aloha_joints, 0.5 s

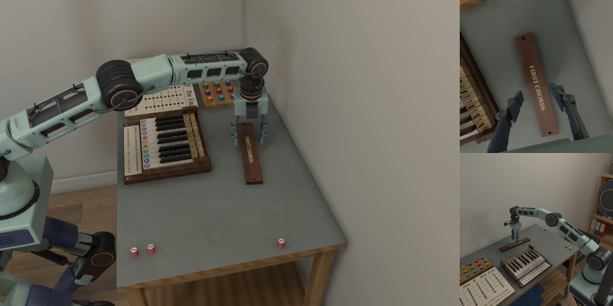R joints -2 64 21 38 -13 78 -68, 710 138 62, 1 11 -99, 99 -14 0, 68. Torso joints 222. Base. Camera 458 -790 839, 15 74 -66, 98 -21 -1
[-0.043, 1.110, 0.362, 0.669, -0.226, 1.360, -1.180, 0.49, 0.222, 0.000, 0.000, 0.000]

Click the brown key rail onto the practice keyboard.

[-0.044, 1.127, 0.360, 0.661, -0.227, 1.351, -1.183, 0.49, 0.222, 0.000, 0.000, 0.000]
